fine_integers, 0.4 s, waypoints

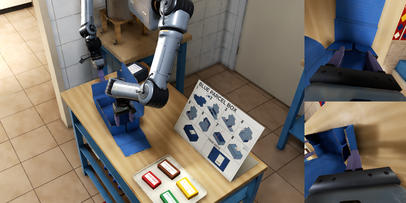R 230 -227 120, 0 42 -91, 0 -91 -42, 0. L 237 109 84, 1 0 -100, 100 -1 1, 64. Base. Camera 659 1280 1282, -34 -68 -65, -89 45 0
23029,-22702,12039,-27130,27,-25,0,23720,10855,8375,22279,22053,122,6427,0,0,0

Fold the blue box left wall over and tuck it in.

22862,-16458,13031,-27045,49,-17,4584,23212,11010,7361,22346,22112,51,6600,-14,-6,-1
